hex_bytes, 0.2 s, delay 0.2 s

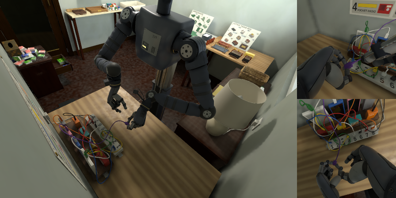R -75 626 505, 66 66 -35, -73 68 -9, 15, tips 15 26 124, 15 68 125, 6 43 74, -10 40 66, -21 39 60. L -39 712 456, -62 78 -11, -4 10 99, 5, tips 17 -32 106, 18 -60 108, 6 -45 63, -10 -43 56, -22 -42 51. Base. Camera 856, 9 72 69, 99 -12 0

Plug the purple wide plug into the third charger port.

7FC800808800800800D858008008008008008008008008008008008008008008008188057FB800800800FFF800800800800800800800800800800800800800800800800800800
